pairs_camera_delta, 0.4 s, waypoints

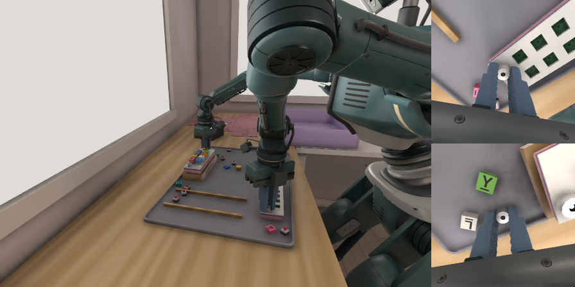R -40 36 1018, 1 95 32, -46 29 -84, 15. L 131 156 608, 0 94 33, 92 -13 37, 14. Base. Camera 390, 0 -94 -33

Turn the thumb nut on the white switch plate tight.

R: position x=+0 y=+0 z=+0 rotation rx=+0.0 ry=+0.0 rz=+0.1 grip=-5 | L: position x=+0 y=+0 z=+0 rotation rx=-0.6 ry=-30.4 rz=-10.5 grip=+15 | base forward=-1 left=+0 turn_left=+0.0
